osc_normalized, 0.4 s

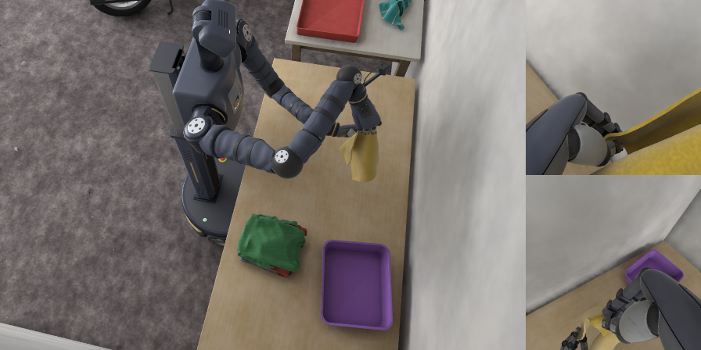R 613 -77 1223, 22 34 -91, 54 -82 -17, 0, tips 15 37 125, 21 50 125, 3 52 126, -13 47 122, -27 49 110. L 639 -28 997, 72 -68 -17, -69 -73 0, 0, tips 14 -40 124, 21 -53 126, 4 -50 125, -13 -46 122, -28 -49 110. Base. Camera 441 -902 2382, -11 44 -89, 98 21 -2

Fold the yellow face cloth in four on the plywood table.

[0.000, 0.000, 0.000, 0.000, 0.000, 0.000, 1.00, 0.000, 0.000, 0.000, 0.000, 0.000, 0.000, 0.000, 0.000, 0.000, 0.000, 0.000, 0.000, 0.000, 0.000, 0.000, 0.000, 0.000, 0.000, 0.000, 0.000, 0.000, 1.00, 0.000, 0.000, 0.000, 0.000, 0.000, 0.000, 0.000, 0.000, 0.000, 0.000, 0.000, 0.000, 0.000, 0.000, 0.000, 0.000, 0.000, 0.000]
